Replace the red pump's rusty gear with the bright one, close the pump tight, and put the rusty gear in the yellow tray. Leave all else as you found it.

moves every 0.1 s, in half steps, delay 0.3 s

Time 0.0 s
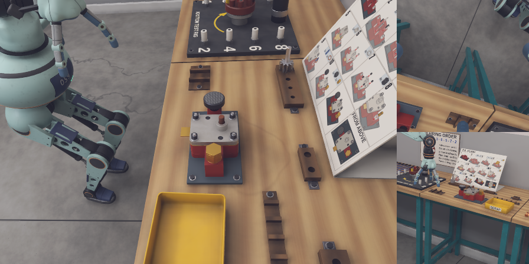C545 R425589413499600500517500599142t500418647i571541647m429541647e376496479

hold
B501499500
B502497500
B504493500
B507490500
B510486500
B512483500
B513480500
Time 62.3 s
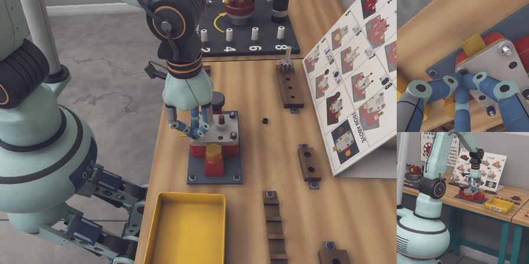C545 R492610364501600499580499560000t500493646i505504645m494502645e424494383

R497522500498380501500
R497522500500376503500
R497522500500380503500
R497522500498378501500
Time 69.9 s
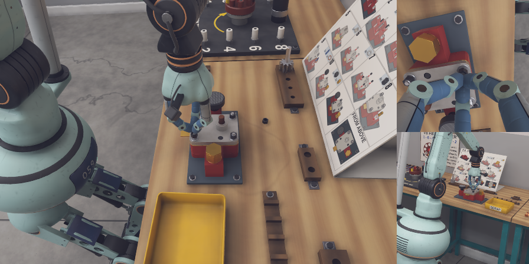C545 R491607364500600500444500583000t500494647i505504646m494503646e422494383

R500500500501618502500
R500502500501618502500
R500502500500616500500
R500500500500620500500
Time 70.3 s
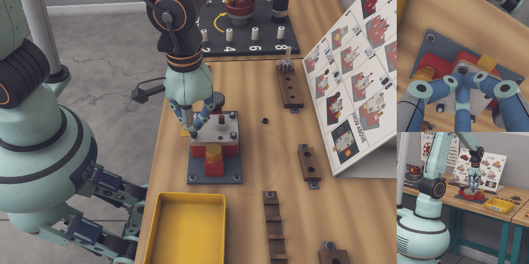C545 R491607364500600500530500595000t500493647i506504646m493504647e422494383

R500500500502620499500
R500500500503618500500t500504498
R500500500501618502500
R500500500501620502500
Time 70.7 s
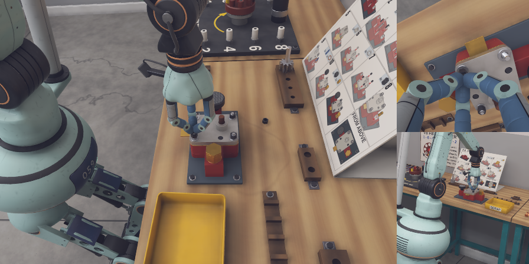C545 R491607364500600500593500535000t500493647i506504646m493504647e422494383

R500500500500616500500m505498497
R499500498500616500500
R500500500501616502500
R500500500501620502500m504499498
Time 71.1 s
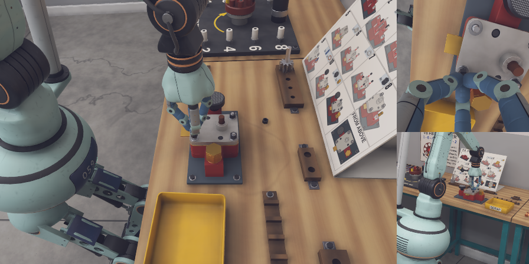C545 R491607364500600500580500440000t500493647i506504646m494504647e422494383

R500500500500618500500
R500500500500616500500
R500500500500620500500
R500500500500620500500
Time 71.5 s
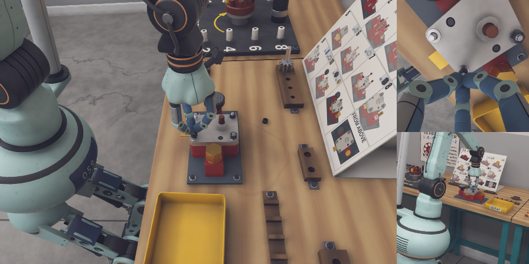C545 R491607364500600500514500401000t500493647i506504646m493504647e423494383

R500500500500618500500
R500502500501618502500
R500508500501616502500i496497498
R500514500500604500500
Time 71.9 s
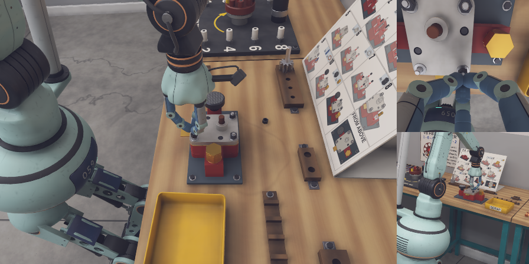C545 R491607364500600500423500436000t500493647i506504646m493504647e422494383

R500520500500518500500
R500524500500428500500
R500522500499390498500t500506497i494496497m507497497
R501522502500382500500t500510494i490493494m512494494
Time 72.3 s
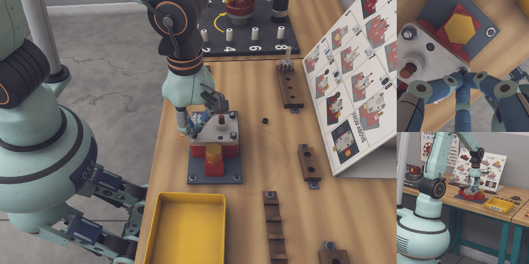C545 R491609364500600500400500493000t500493647i506504646m493504646e424494383

R501522502500380500500t500512493i487491492m515493492
R500520500500380500500
R500520500500380500500t500512494
R500520500498380501500t500513494m515492493
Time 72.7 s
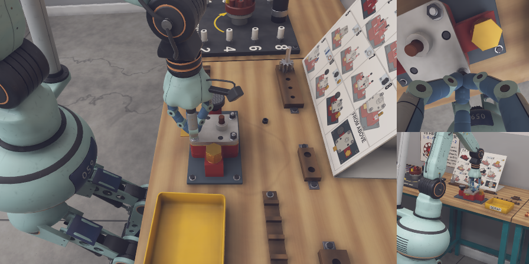C545 R491609364500600500435500424000t500493647i505504645m494503645e424494383

R500520500498380501500
R500520500500378500500
R500520500500382500500i487492492m514492492
R501522502500382500500
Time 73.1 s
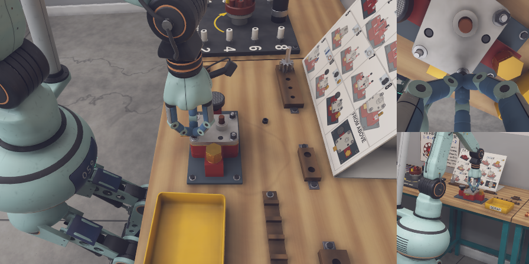C545 R491609364500600500520499402000t500494647i505504645m494503645e424494383

R501522502498378501500
R500520500498378501500
R500520500501380502500
R498520501501380502500
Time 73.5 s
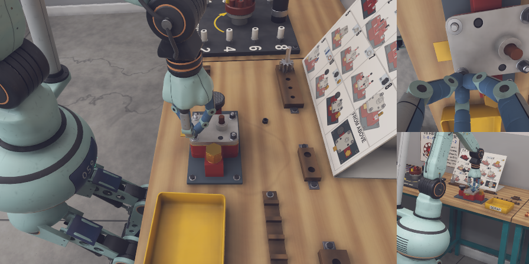C545 R491609364501600500589499454000t500494647i505504645m494502646e424494383

R498520501498380501500
R498520501498378501500
R498520501500380500500
R500520500500378500500
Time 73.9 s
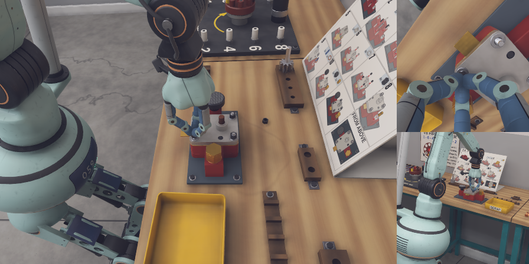C545 R491609364501600500591499541000t500494647i505504645m494503646e424494383

R500520500498380501500
R500520500498378501500
R498520501500380500500
R498520501500382500500
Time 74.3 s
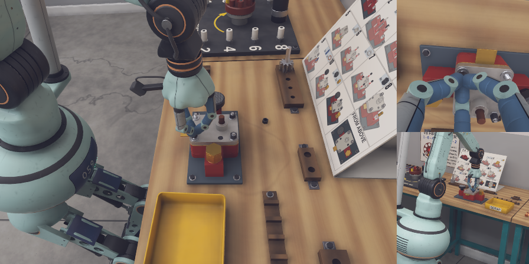C545 R491609364501600500525500597000t500494647i505504645m494502646e424494383

R498520501498380501500
R497518500498388501500
R497502500498428501500
R497484500500474503500
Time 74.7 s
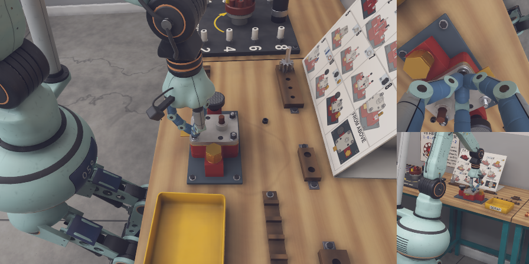C545 R491609364501600500440500580000t500494647i505504645m494502646e424494383

R500482500
R500492500500498500500m515492491
hold
hold
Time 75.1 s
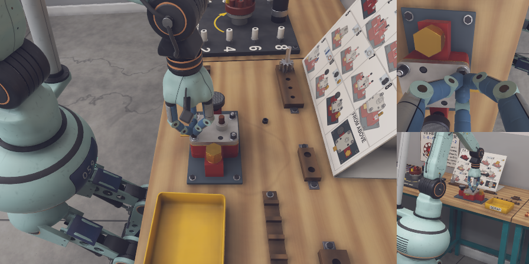C545 R491607364500600500412500548000t500494647i505504646m494503646e422494383

R500500500500540500500t500512493
R500500500500578500500t500507495i492495494m509495494
R500498500500592500500t500496498i502501498m499501498
R500498500500592500500t500489499i510505500m491506500
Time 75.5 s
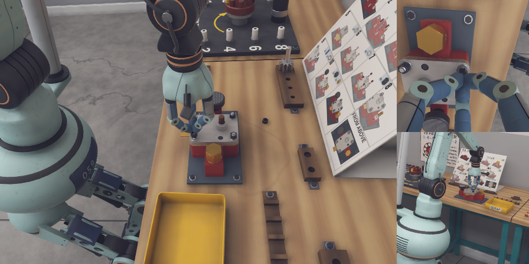C545 R491607364500600500418500558000t500494647i505504646m494503646e422494383

R500500500501594502500t500489500i510505501m491507501
R500500500501594502500
R502500499500592500500t500498501i503502501m496502501
R500500500500586500500
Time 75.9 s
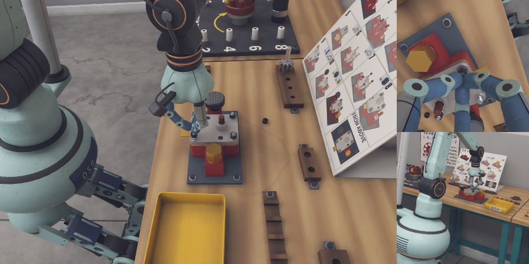C545 R491606364500600500476500597013t500484646i512507645m488507646e422494383

R500500500500554500500
hold
hold
hold
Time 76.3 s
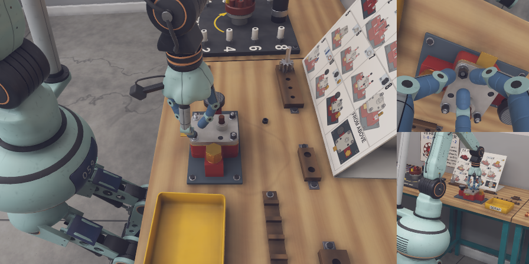C545 R491606364500600500531500595020t500482647i515509646m484509647e422494383

R500508500500544500500
R500518500500584500500
R500524500501578502500
R500526500502560499500
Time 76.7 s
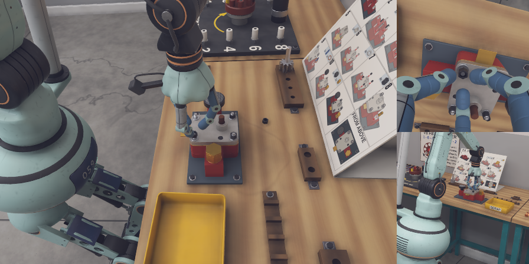C545 R491606364500600500538500592020t500482647i515509646m484509647e422494383

R500518500500534500500
R500506500500510500500
hold
hold
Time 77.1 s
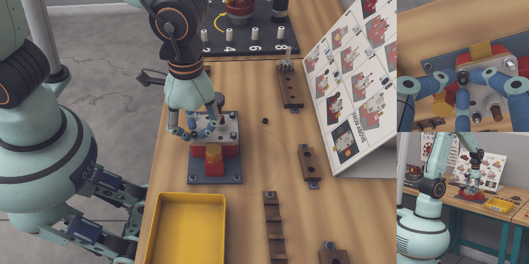C545 R491611364500600500580500560020t500482647i515509646m484509647e425495383

Rt500506500i496497500m505497500
hold
Rt500506499i496497500m505497499
Rt500506499i496498500m505497499
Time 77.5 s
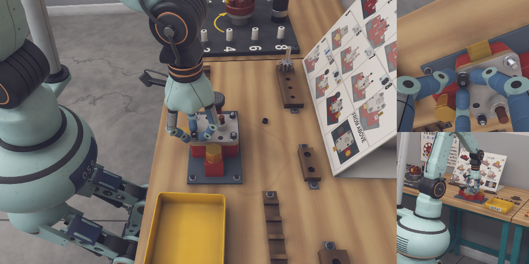C545 R491612364500600500581500559018t500484647i515509647m485509647e425495383

Rt500503499i498499499m503498499
Rt500505497i494497496m507496496
Rt500508496i490494494m511494494
Rt500509495i489494494m512493493
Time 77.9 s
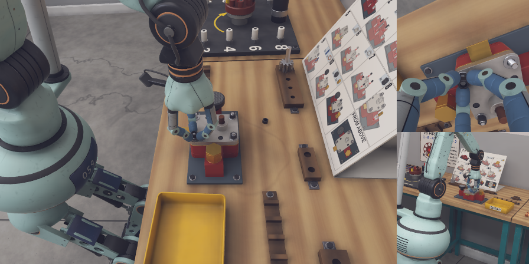C545 R491612364500600500581500559010t500488647i512507647m488507647e425495383

R500500500500492500500
R500500500500456500500
R500498500500416500500
R500498500500400500500
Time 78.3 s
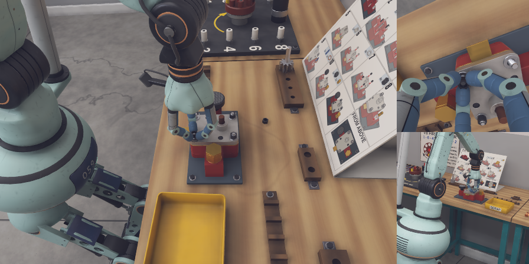C545 R491612364500600500579500561008t500489646i511506646m489506647e425495383

R500500500499394498500
R498500501499394498500
R500498503500394500500
R500500500500396500500
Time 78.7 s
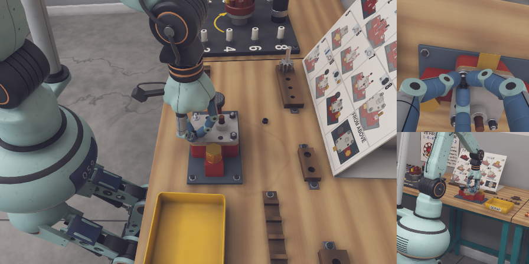C545 R491612364500600500510500599008t500489646i511506646m489506647e425495383

R500500500499402498500
R498498501499440498500
R498496501
R500496500
